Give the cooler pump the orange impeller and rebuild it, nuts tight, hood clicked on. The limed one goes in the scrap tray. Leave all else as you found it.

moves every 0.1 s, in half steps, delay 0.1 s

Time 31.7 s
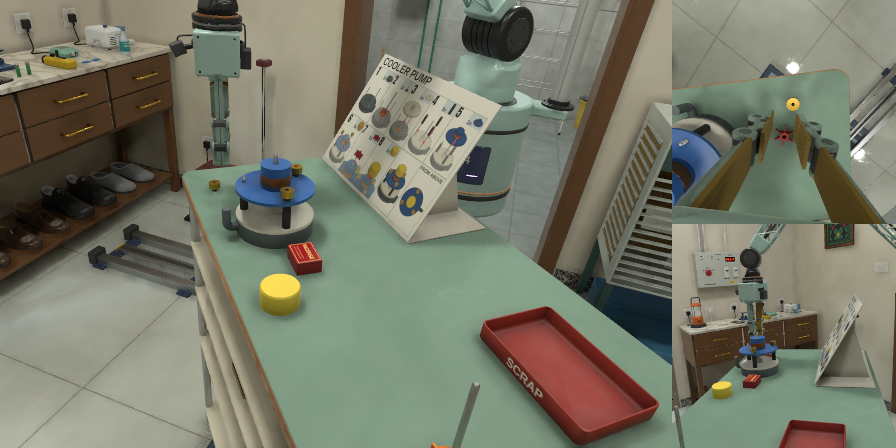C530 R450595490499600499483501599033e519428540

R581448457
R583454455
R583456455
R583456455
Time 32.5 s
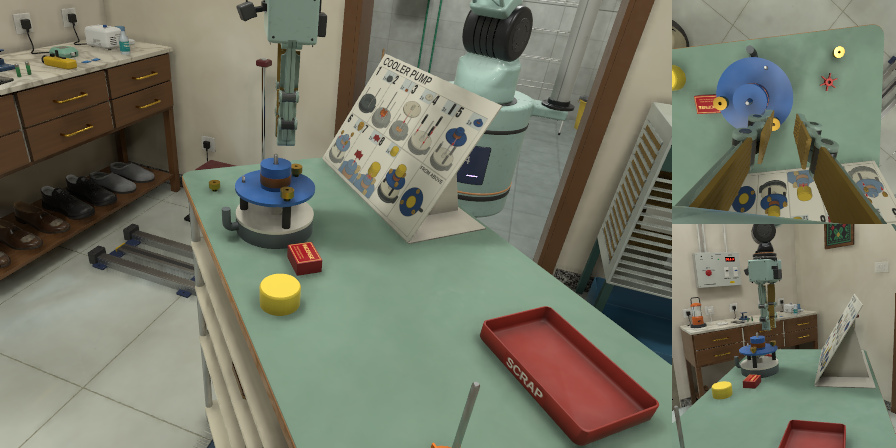C530 R484578472499600500482499598033e545414535

R521520489
R505516496
hold
R500500500498500499500
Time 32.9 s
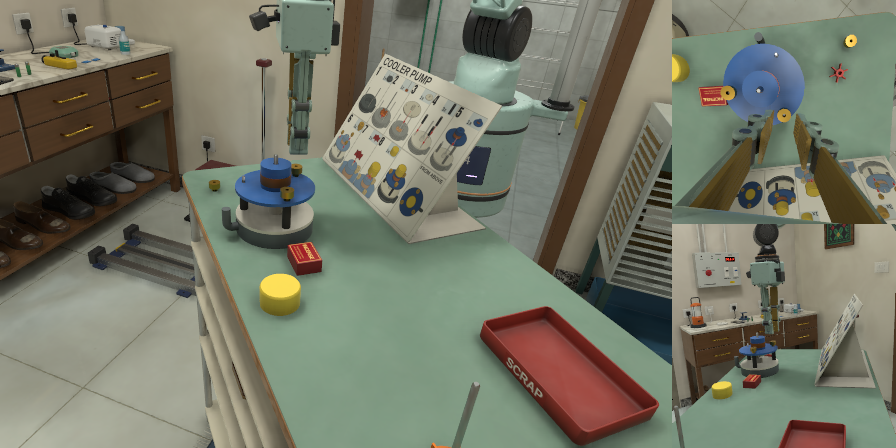C530 R486581471500600500482500598033e545415534

hold
hold
R499510502
R497522500
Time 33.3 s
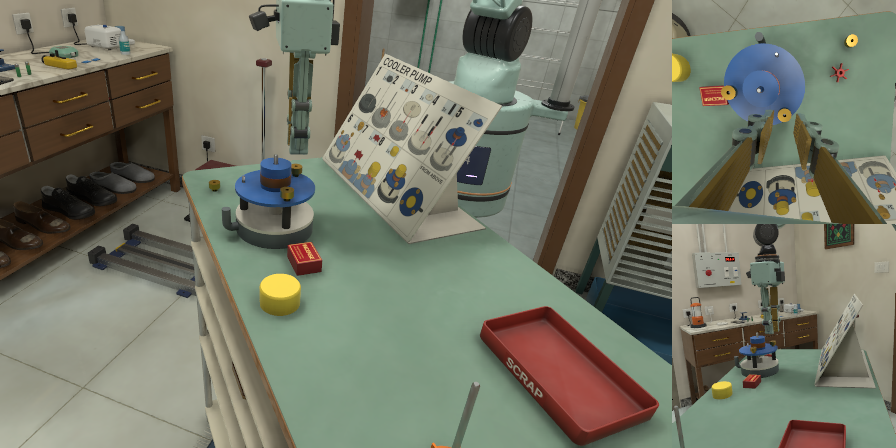C530 R486581471500600500482500598033e545415534

R498538499
R500544500500498500500
R500538500
R500524500
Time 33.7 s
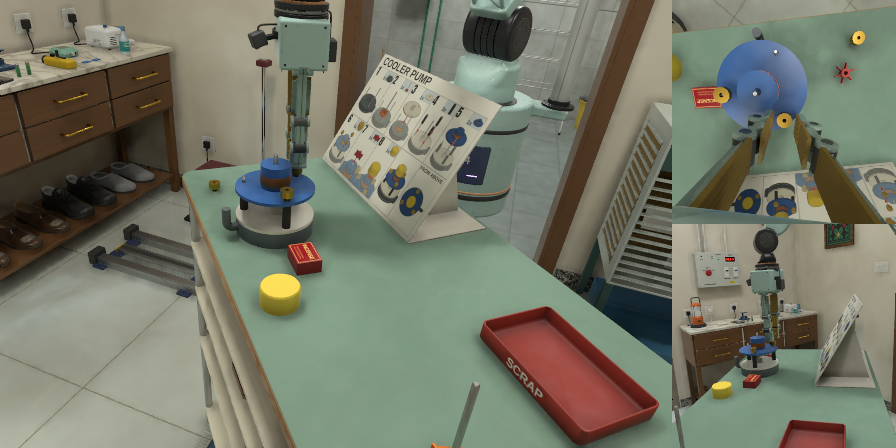C530 R486590471500600500482500598033e541419530

R500510500
hold
hold
R500500500500500500467
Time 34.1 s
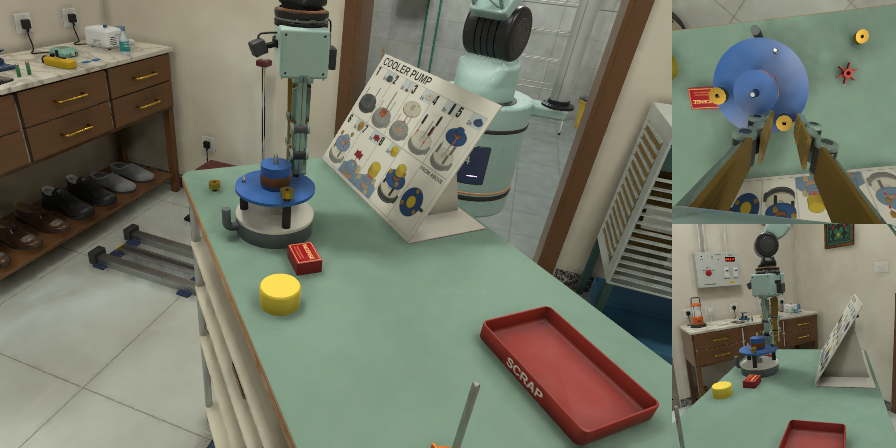C530 R486591471500600500481500598033e540420530

hold
hold
hold
hold
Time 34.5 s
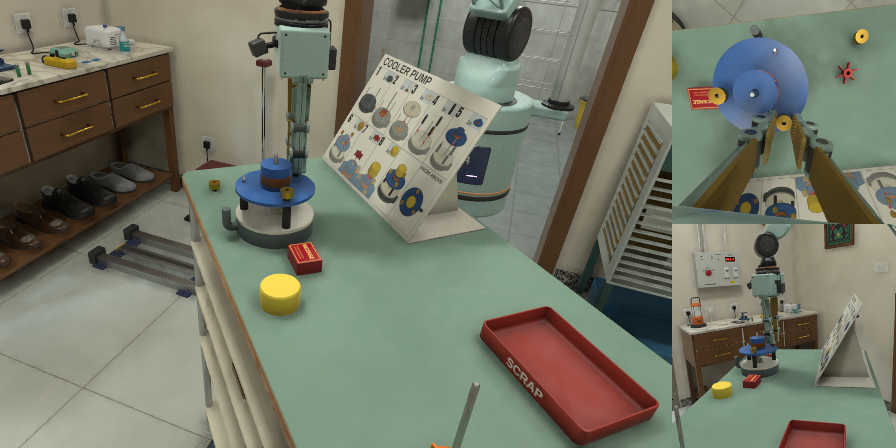C530 R486591471500600500482500598023e540420530

hold
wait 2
R501500498500466500500
R501500498500432500500
R500500500500420500500
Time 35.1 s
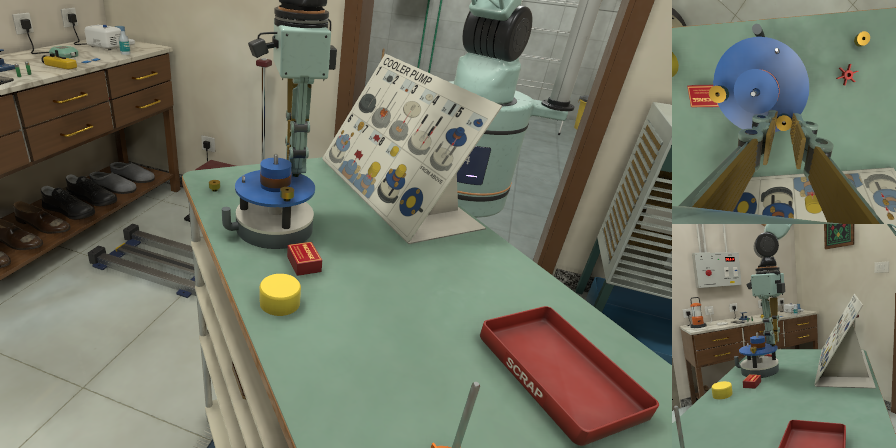C530 R486591471500600500472500596022e540420529

R500500500500420500500
R500500500500418500500
R500500500500418500500
R500500500500420500500
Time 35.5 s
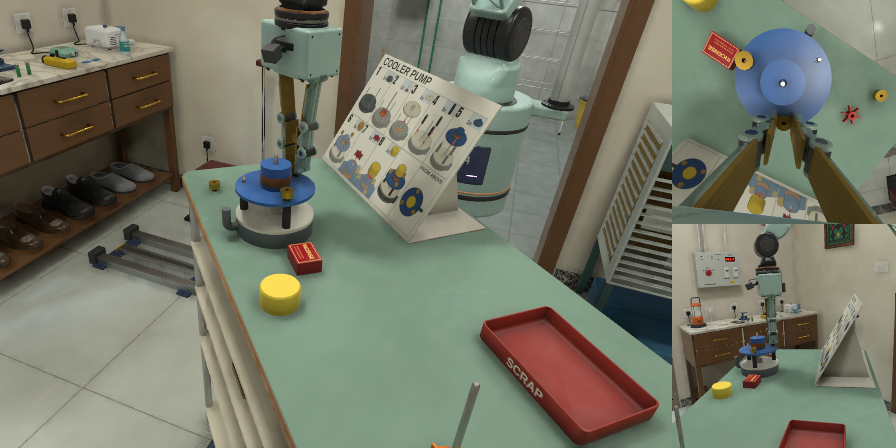C530 R486591471500600500422500563022e541420529

R500500500500430500510
R500500500500460500504
R500500500500498500500
R500500500500540500500
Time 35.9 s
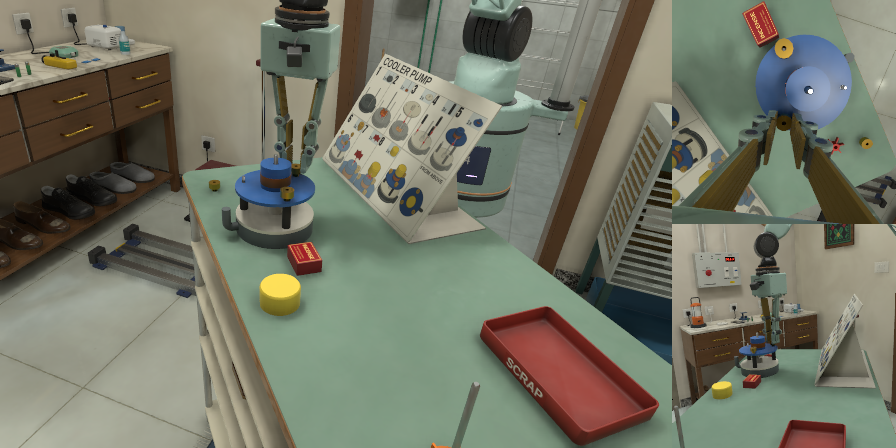C530 R486591471500600500402500520026e541420529

R500500500500570500500
R501500498500560500500
R505500496500528500500
R500500487
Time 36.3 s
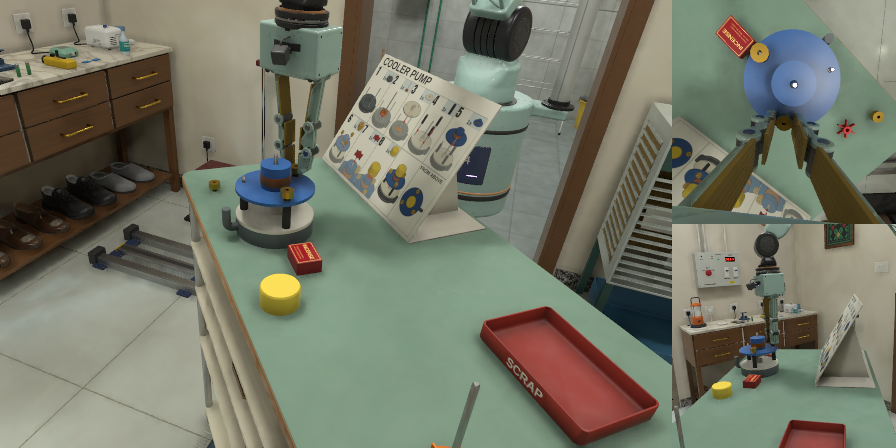C530 R486591471500600500416500554026e541420529

R489500474
R483500477
R483500492
R503500522
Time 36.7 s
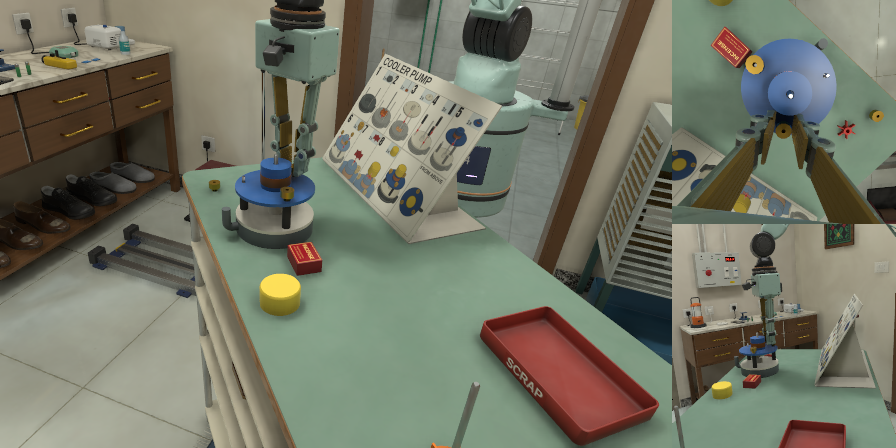C530 R484591468500600501418499557026e540422527

R530502556497500500500
R540500556
R529500528
R500502477
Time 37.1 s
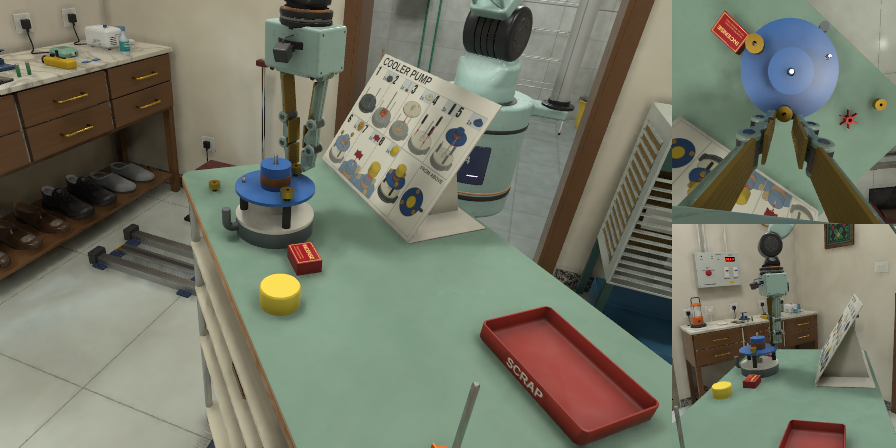C530 R489591475500600499418500557026e542417532

R470500444
R459498446
R471502475
R499498522
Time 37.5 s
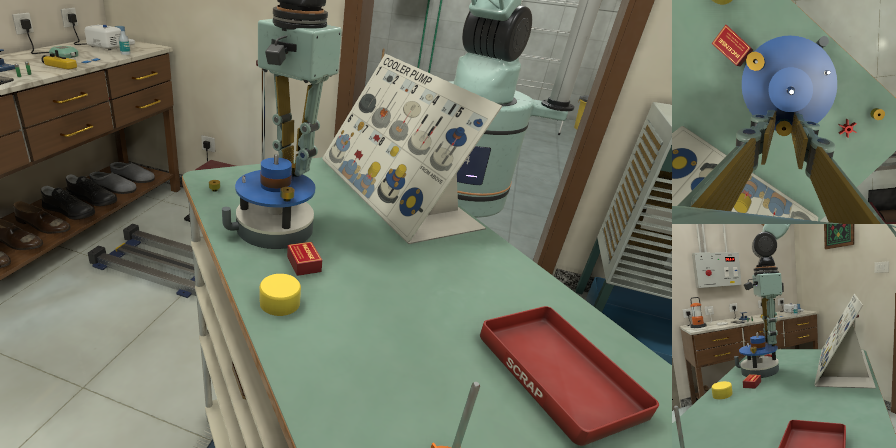C530 R485591468500600501418500557026e540421528

R530500556
R540500556
R529500525
R499502479
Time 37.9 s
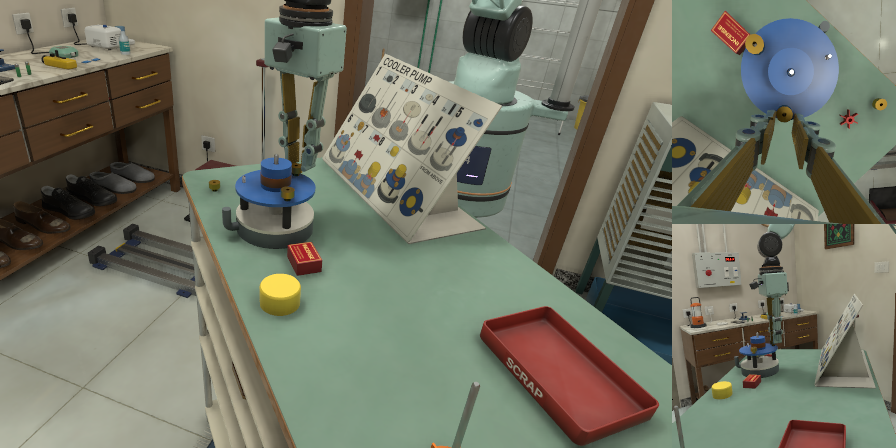C530 R489591475500600499418500557026e542418532

R469500446
R461500445
R471502475
R500500520
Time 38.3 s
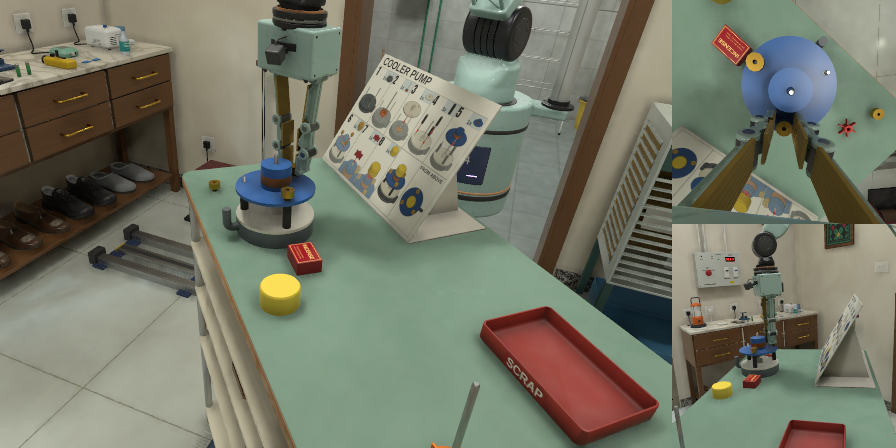C530 R484591467500600501418500557026e539422527

R530502556
R540502556
R528500526
R500500480
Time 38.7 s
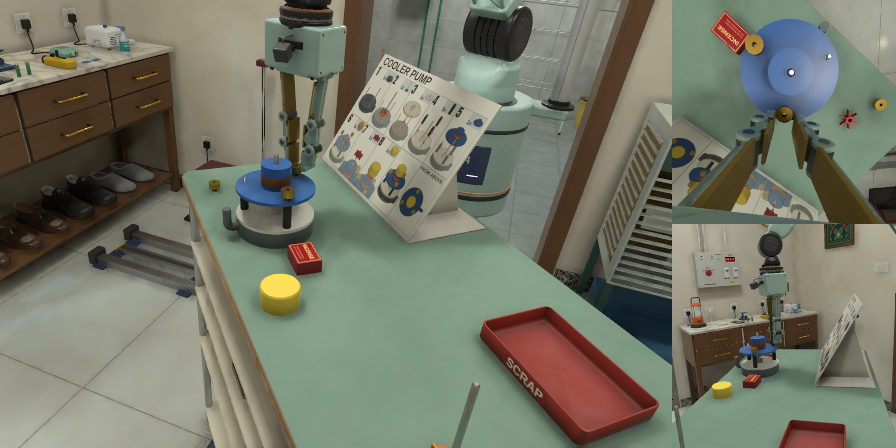C530 R489591475500600499417500556026e542418532

R470498444
R460500444
R472502474
R500500520
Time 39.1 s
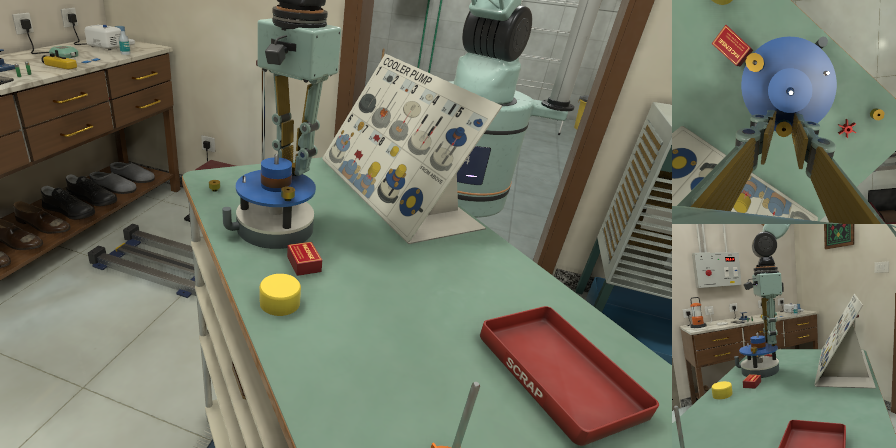C530 R484591468500600500418500557027e540421528

R530502556
R540500556
R529498528
R500502480
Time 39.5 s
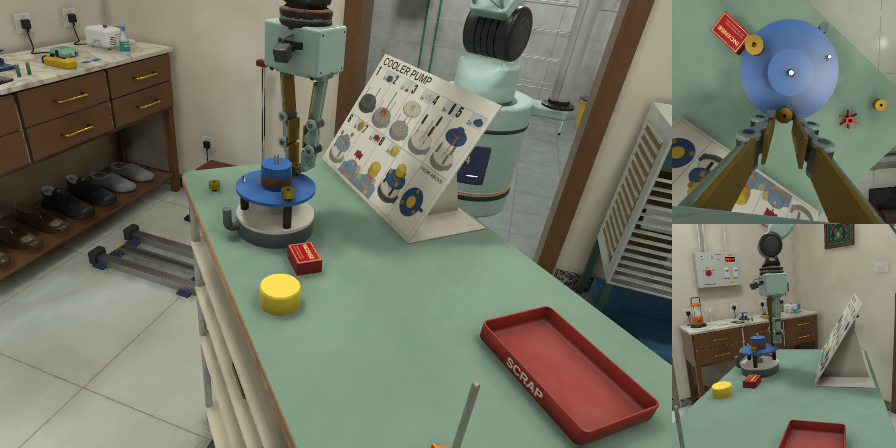C530 R489591476500600499417500556026e543417533

R470500444
R460500444
R471502475
R500500520
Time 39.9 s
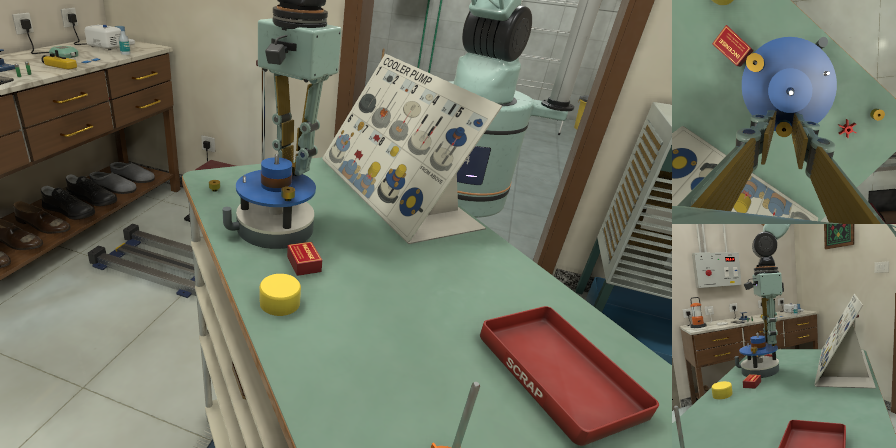C530 R485591468500600500418500557026e540421528

R530502556
R540502556
R529500528
R500500480
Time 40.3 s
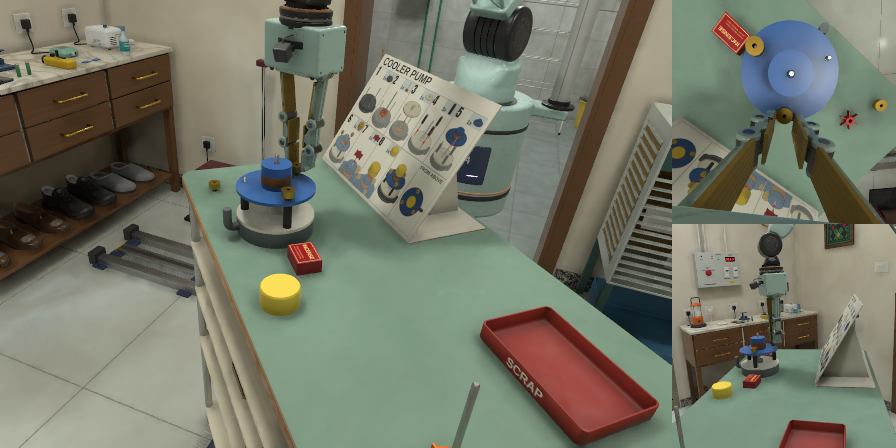C530 R489591475500600499417500556026e542418532

R470498444
R460500444
R471502475
R491502508
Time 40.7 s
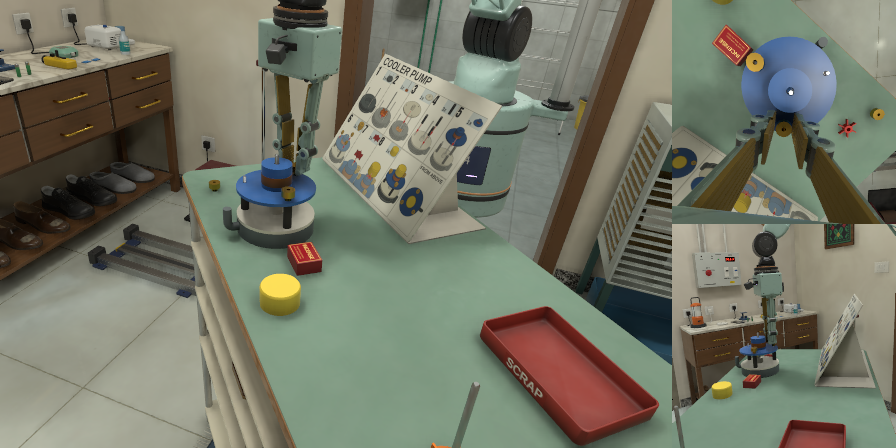C530 R485591468500600500417500557026e540421528

R509502527
R516502528
R512500514
R505500504
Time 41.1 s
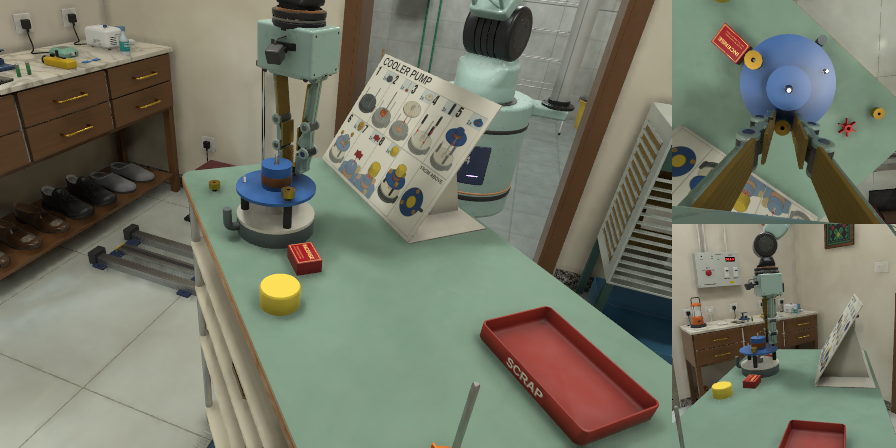C530 R486591471500600499418500557027e541420530

hold
R500500500
hold
hold
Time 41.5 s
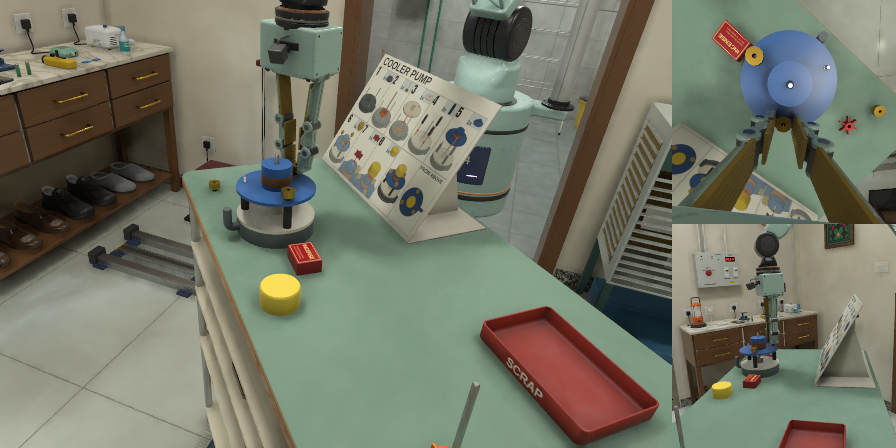C530 R486591471500600500417500556026e541420530

R503500500
R507500498
R501500488
R489500474
R484500475
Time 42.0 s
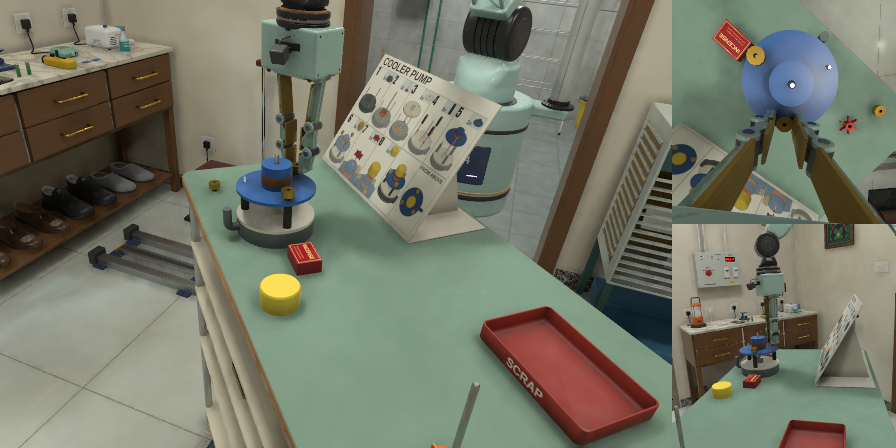C530 R486591470500600500417500556027e541420529

R485500493
R502500524
R530500556
R540500556
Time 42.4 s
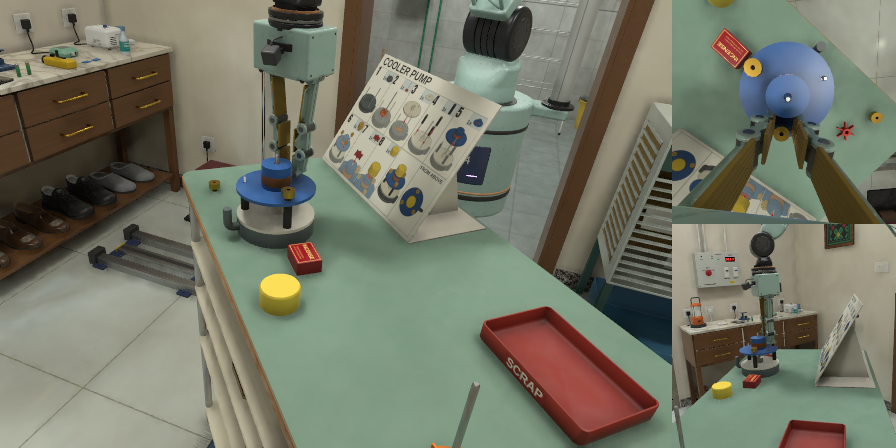C530 R485591469500600500417500556027e540421528

R529500528
R500502480
R470500444
R460500444
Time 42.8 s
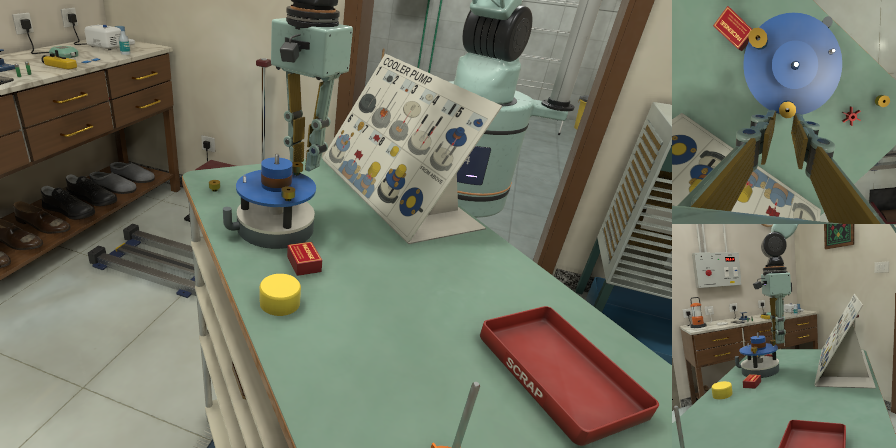C530 R490591475499600499418500557027e543417532

R472502474
R500500520
R530500556
R540500556
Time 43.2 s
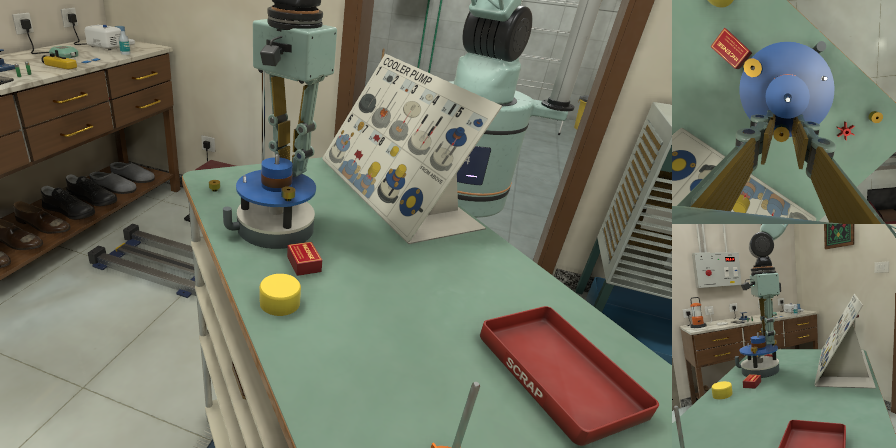C530 R486591470501600500417500556027e541419530

R529500528
R499502482
R468500443
R460500444
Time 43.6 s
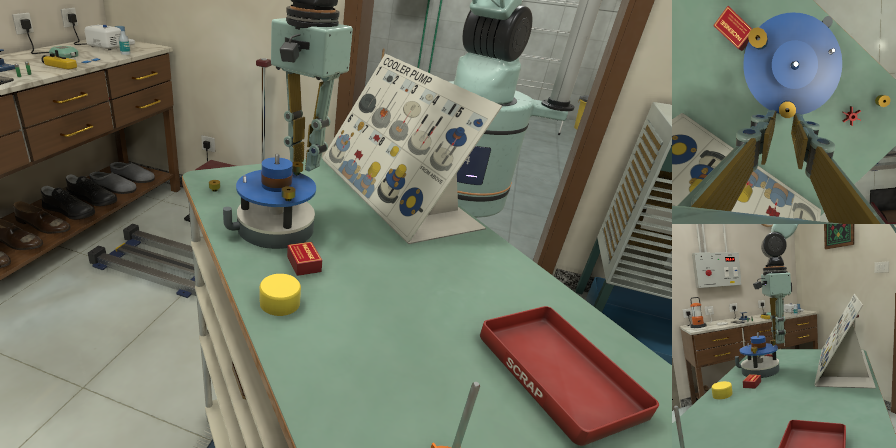C530 R490591474499600499418500557027e542417532

R472502474
R500500520
R530500556
R540500556
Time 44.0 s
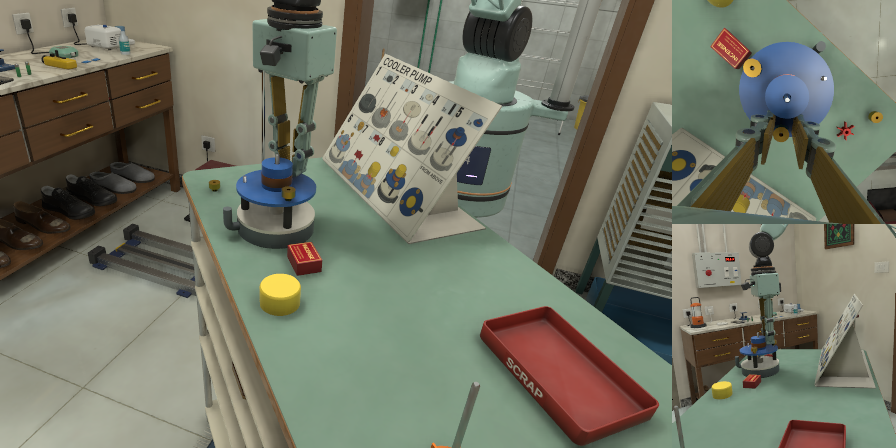C530 R484591469501600501417500556027e540421528

R530498526
R507502488
R486500466
R476500469
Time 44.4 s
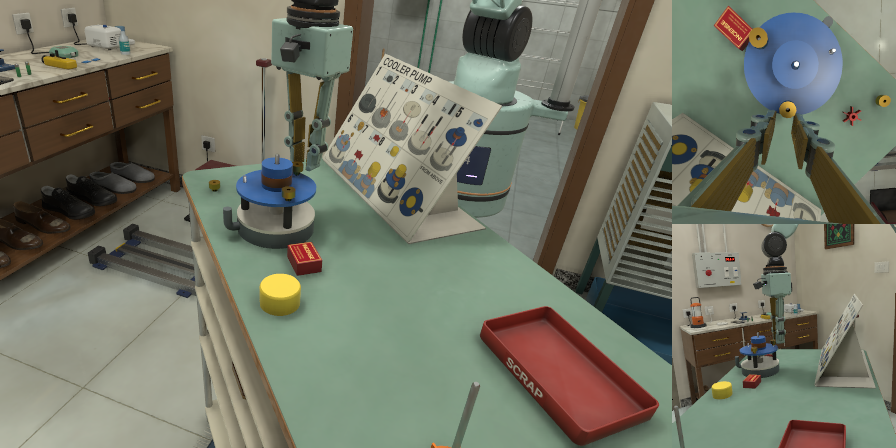C530 R489591474499600499418500557026e542418531

R485502486
R494500501
hold
hold
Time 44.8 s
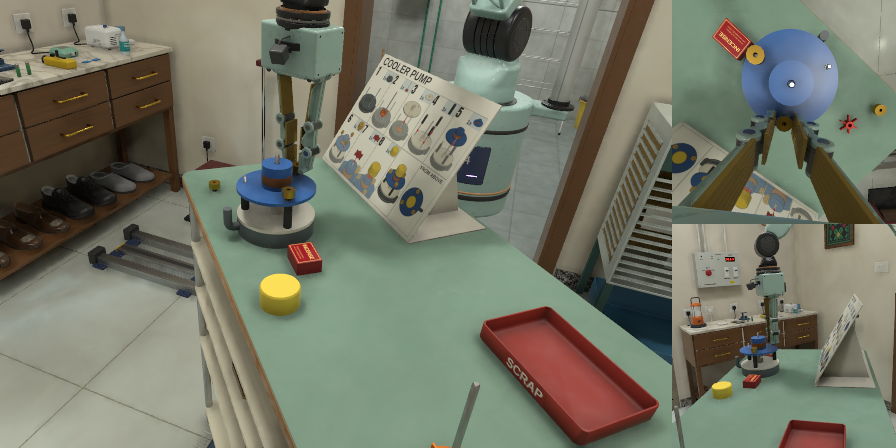C530 R487591471500600500417500556026e541420530

R500500500500500500474
hold
hold
hold
hold
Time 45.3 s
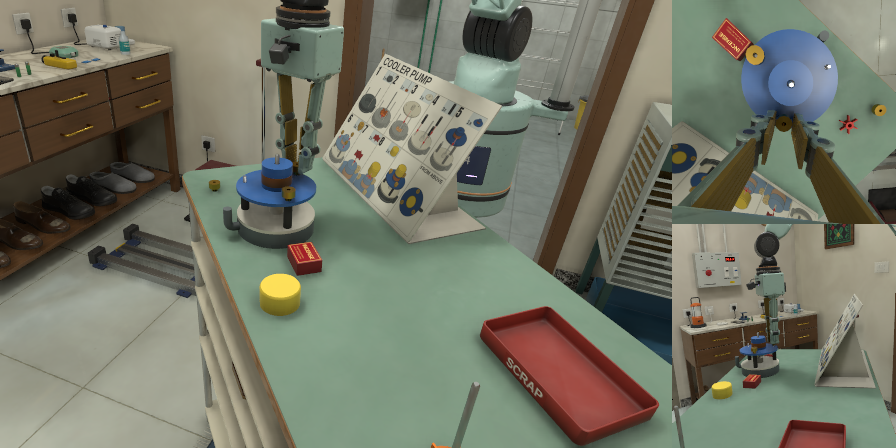C530 R487591471500600500417500556026e541419530

hold
hold
hold
hold
R500500500500478500500
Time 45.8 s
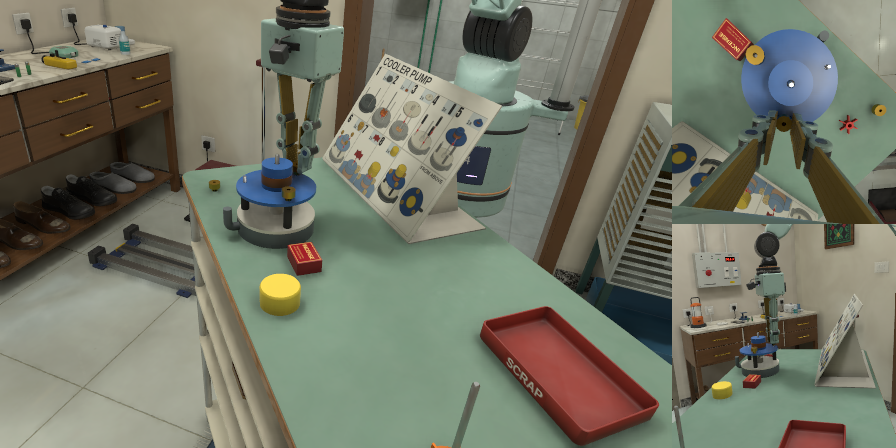C530 R487591471500600500417500556022e541419530

R500498500500444500500
R500498500500424500500
R500496500500418500500
R500496500500420500500
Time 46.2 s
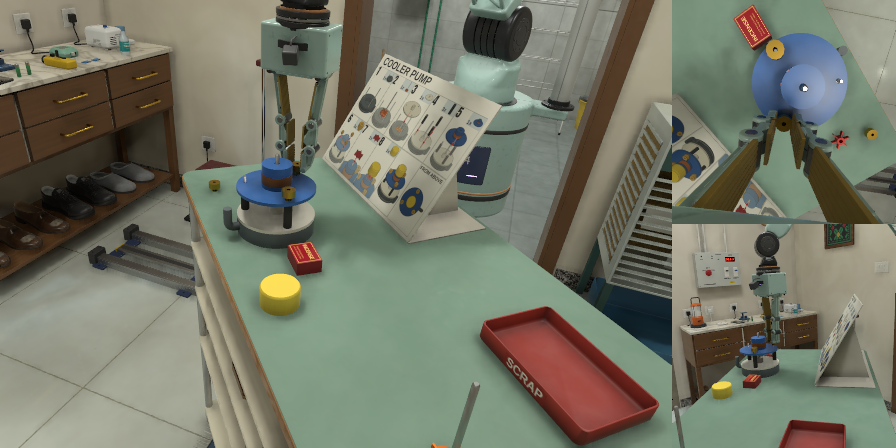C530 R487591471500600500403500525022e541419530

R500498500500446500500
R500500500500478500500
hold
hold
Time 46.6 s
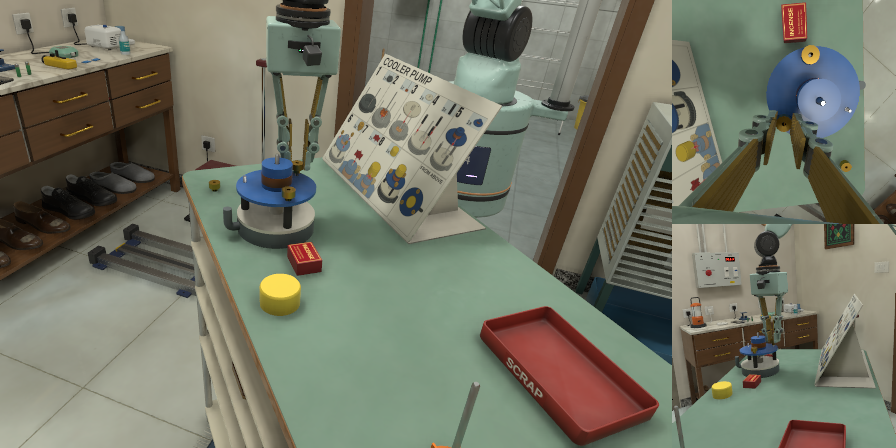C530 R487590471500600500401500485022e541419530

R500482500
R499462502
R499436502500506500500
R496426505500510500500
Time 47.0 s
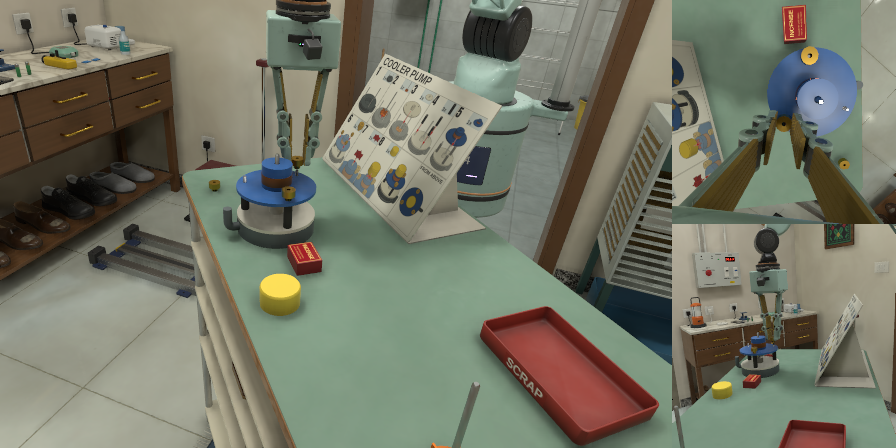C530 R487586471500600500401500485022e543417532

R494440518500516500500
R486474532501518498500
R478522549501520498500
R473554562501522498500
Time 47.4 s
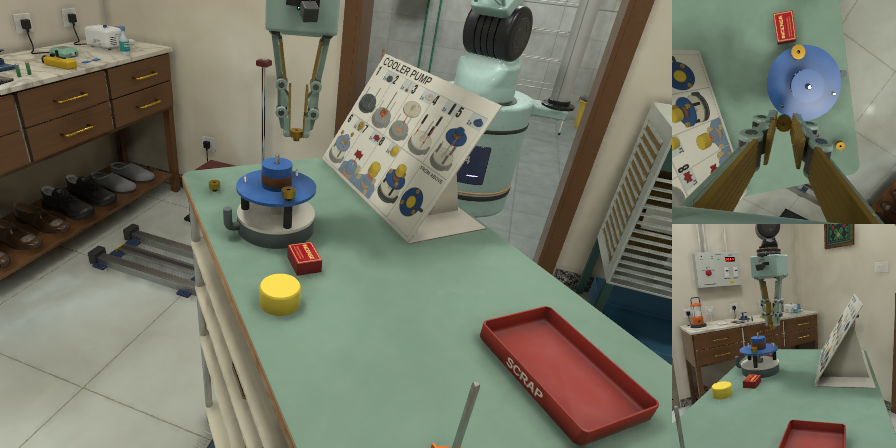C530 R485575475499600499400499495022e547412539

R469570570500522500500
R471570571500520500500
R470570572500520503500
R470572572502522504500
